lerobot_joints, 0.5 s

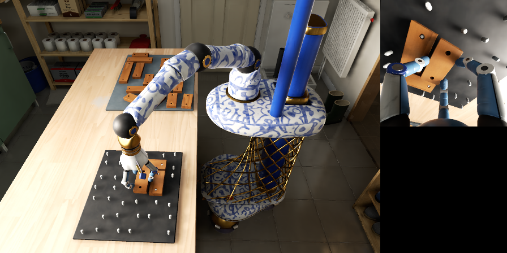R joints -46 61 4 52 -4 68 51, 477 463 39, -1 0 -100, 100 -3 -1, 56, tips 0 -40 147, 29 18 146, -30 18 146. Torso joints 565. Base. Camera 273 1036 822, 3 -73 -68, -100 -2 -1
{"j1.pos": -45.9, "j2.pos": 60.5, "j3.pos": 4.4, "j4.pos": 51.8, "j5.pos": -3.6, "j6.pos": 67.9, "j7.pos": 51.2, "grip.pos": 40, "thumb_x.pos": 0.0, "thumb_y.pos": -40.0, "thumb_z.pos": 146.7, "index_x.pos": 29.0, "index_y.pos": 17.5, "index_z.pos": 146.1, "middle_x.pos": -29.9, "middle_y.pos": 17.8, "middle_z.pos": 145.7, "t1.pos": 565.0, "forward.pos": 0.0, "left.pos": 0.0, "turn_left.pos": 0.0}

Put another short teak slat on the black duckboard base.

{"j1.pos": -45.8, "j2.pos": 60.5, "j3.pos": 4.4, "j4.pos": 52.2, "j5.pos": -3.6, "j6.pos": 67.6, "j7.pos": 51.1, "grip.pos": 41, "thumb_x.pos": 0.0, "thumb_y.pos": -41.9, "thumb_z.pos": 146.7, "index_x.pos": 30.5, "index_y.pos": 17.9, "index_z.pos": 146.2, "middle_x.pos": -31.3, "middle_y.pos": 18.6, "middle_z.pos": 145.8, "t1.pos": 565.0, "forward.pos": 0.1, "left.pos": -0.2, "turn_left.pos": 0.0}
